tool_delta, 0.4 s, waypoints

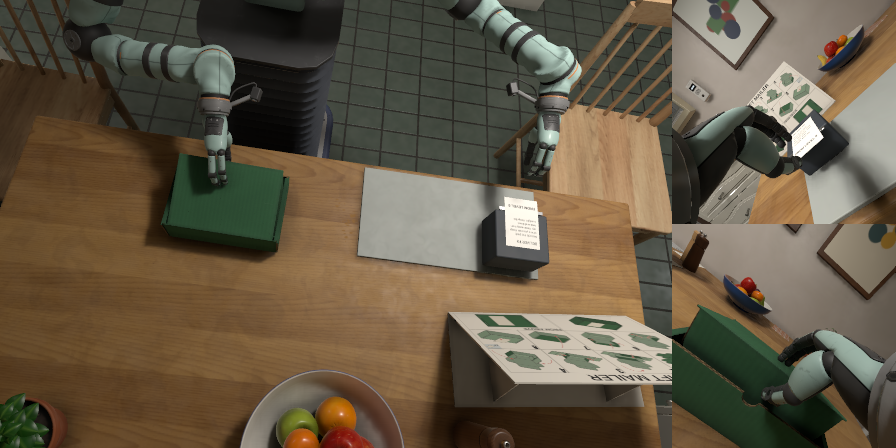R -119 874 424, 12 89 -45, -11 -44 -89, 42, tips 13 12 105, 18 64 105, 4 69 105. L 527 838 461, -3 88 -47, 6 47 88, 24, tips 13 -21 104, 18 -58 105, 4 -58 105. Base. Camera 977, 12 93 34, 99 -12 0

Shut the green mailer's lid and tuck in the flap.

R499482507533500506508t500498500i500504500m500501500 L500500500500500500501t499501500i500500500 B500500500
